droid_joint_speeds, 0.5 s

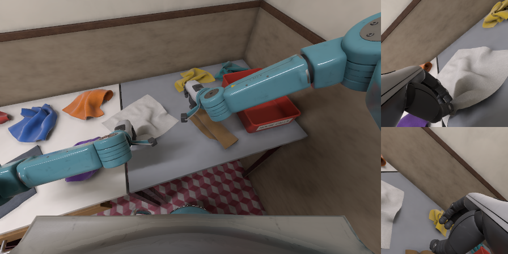R joints 103 16 -125 106 16 -57 114, 546 3 122, 31 15 -94, 90 27 34, 33, tips 15 23 124, 21 71 125, 4 71 125. L joints 40 47 -69 133 1 -101 96, 412 218 57, 14 3 -99, -89 -44 -14, 0, tips 15 -42 122, 21 -56 124, 4 -56 124. Torso joints 293. Base. Head 0 57. Camera 143 0 554, 54 0 -84, 0 -100 0

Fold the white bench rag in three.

[0.00, 0.00, 0.00, 0.00, 0.00, 0.00, 0.00, 0.66, 0.000, 0.000, 0.000, 0.000, 0.000, 0.000, 0.000, 0.000, 0.000, -0.20, 0.03, -0.26, 0.30, -0.35, -0.21, 0.14, 1.00, 0.000, 0.000, 0.000, 0.000, 0.000, 0.000, 0.000, 0.000, 0.000, 0.000, 0.000, 0.000, 0.000, 0.00, 0.00]
